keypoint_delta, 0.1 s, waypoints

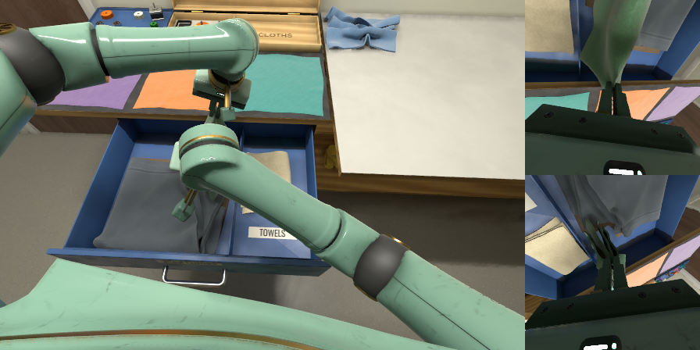R -123 445 277, -27 84 47, -94 -34 6, 5. L -114 448 433, -32 93 19, -94 -34 6, 4. Base. Head 11 60. Camera 1307, 0 87 50, 100 0 0

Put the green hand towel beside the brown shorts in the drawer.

R492506500496499499504502498 L492506499505503500496499501 B500500500 E500499
